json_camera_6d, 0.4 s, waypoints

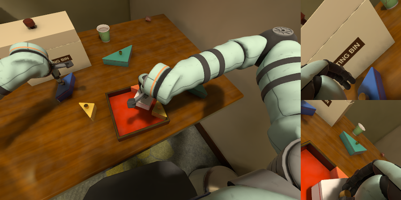R -22 -26 489, -6 50 87, -30 -84 46, 9, tips 13 26 104, 18 48 105, 3 48 105. L -368 -89 540, -6 50 86, 59 72 -38, 41, tips 12 -12 105, 18 -66 105, 3 -65 105. Base. Head -16 49. Camera 524, 6 -50 -86
{"right": {"position": [-0.022, -0.026, 0.489], "rotation": [-0.952, 0.235, -0.196, -0.301, -0.835, 0.460], "gripper": 0.009, "thumb": [0.013, 0.026, 0.104], "index": [0.018, 0.048, 0.105], "middle": [0.003, 0.048, 0.105]}, "left": {"position": [-0.368, -0.089, 0.540], "rotation": [0.809, -0.485, 0.334, 0.586, 0.718, -0.376], "gripper": 0.041, "thumb": [0.012, -0.012, 0.105], "index": [0.018, -0.066, 0.105], "middle": [0.003, -0.065, 0.105]}, "base": [0.000, 0.000, 0.000], "head": [-0.286, 0.847]}

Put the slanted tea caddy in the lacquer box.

{"right": {"position": [-0.022, -0.020, 0.499], "rotation": [-0.952, 0.235, -0.199, -0.302, -0.835, 0.459], "gripper": 0.000, "thumb": [0.015, 0.034, 0.102], "index": [0.018, 0.043, 0.104], "middle": [0.003, 0.045, 0.104]}, "left": {"position": [-0.368, -0.089, 0.540], "rotation": [0.809, -0.484, 0.334, 0.586, 0.718, -0.376], "gripper": 0.041, "thumb": [0.012, -0.012, 0.104], "index": [0.018, -0.066, 0.105], "middle": [0.003, -0.065, 0.106]}, "base": [0.000, 0.000, 0.000], "head": [-0.283, 0.845]}
